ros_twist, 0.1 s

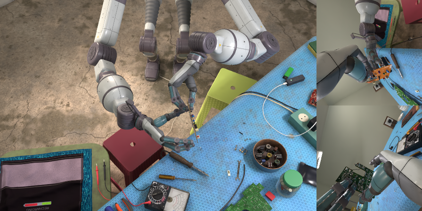R 996 104 165, -21 96 18, 97 22 -5, 119, tips 21 -14 152, 30 130 153, 6 131 154. L 938 108 218, 87 29 -41, -23 95 19, 0, tips 21 -48 152, 28 -64 154, 5 -64 154. Camera 1746 44 1397, -56 -3 -83, -6 100 0

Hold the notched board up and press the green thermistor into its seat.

right_twist: {linear: {x: 0.002, y: -0.007, z: 0.019}, angular: {x: -0.31, y: 0.02, z: 0.00}}
right_gripper: {position: 0.118}
right_thumb: {thumb_x: 0.000, thumb_y: 0.000, thumb_z: 0.000}
right_index: {index_x: 0.000, index_y: 0.000, index_z: 0.000}
right_middle: {middle_x: 0.000, middle_y: 0.000, middle_z: 0.000}
left_twist: {linear: {x: 0.000, y: 0.001, z: 0.000}, angular: {x: 0.00, y: 0.00, z: 0.00}}
left_gripper: {position: 0.000}
left_thumb: {thumb_x: 0.000, thumb_y: 0.000, thumb_z: 0.000}
left_index: {index_x: 0.000, index_y: 0.000, index_z: 0.000}
left_middle: {middle_x: 0.000, middle_y: 0.000, middle_z: 0.000}
